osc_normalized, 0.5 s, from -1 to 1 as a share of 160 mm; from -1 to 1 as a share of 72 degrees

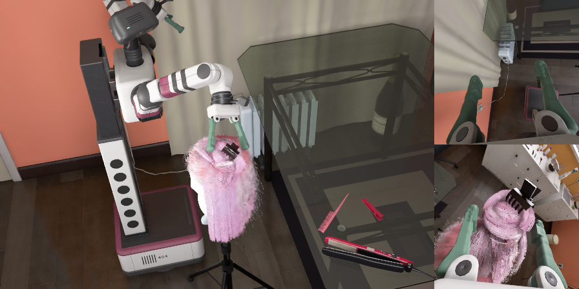R 283 -661 484, -7 -76 -65, -90 -22 36, 100. L 242 275 390, 61 23 -76, 31 -95 -5, 100. Camera 102 -1739 1480, 10 74 -67, 98 -19 -6

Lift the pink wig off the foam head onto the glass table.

[-0.051, -0.063, -0.167, 0.003, 0.001, -0.003, -1.00, 0.000, 0.000, 0.000, 0.000, 0.000, 0.000, -1.00]
